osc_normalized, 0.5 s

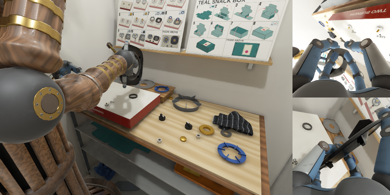R 460 -247 1128, 92 22 -32, 19 -97 -11, 0, tips 0 -5 174, 123 -1 173, -1 7 175, -127 -1 171. L 365 -13 1043, -5 -84 -54, 7 54 -84, 32, tips 0 26 179, 26 0 179, 0 -26 179, -26 0 179. Base. Camera -374 -473 1362, 88 11 -47, 12 -99 -1

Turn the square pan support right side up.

[0.002, -0.013, 0.001, 0.010, -0.015, -0.005, 1.00, 0.000, 0.000, 0.000, 0.000, 0.000, 0.000, 0.000, 0.000, 0.000, 0.000, 0.000, 0.000, 0.027, -0.072, 0.018, -0.063, 0.062, -0.035, 0.67, 0.000, 0.000, 0.000, 0.000, 0.000, 0.000, 0.000, 0.000, 0.000, 0.000, 0.000, 0.000, 0.000, 0.000, 0.000]
